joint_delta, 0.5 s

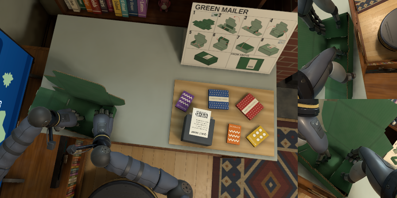R joints 47 7 -66 97 8 -78 70, 546 103 234, 17 23 -96, 98 8 20, 46, tips 15 17 124, 21 78 125, 4 77 126, -13 78 122, -28 80 109. L joints 46 41 -45 94 63 -93 -29, 512 247 202, -15 41 -90, -37 82 43, 83, tips 20 -16 125, 21 -104 125, 2 -122 118, -12 -107 122, -28 -103 103. Torso joints 652. Base. Camera 431 -125 1214, 24 3 -97, 12 -99 0

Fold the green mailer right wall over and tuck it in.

R552462524419633440404501t499499501i500500500m500500500r501499500l500500500 L508484472466486475493499t499499500i500500500m504500503r500500500 T499 B500500500
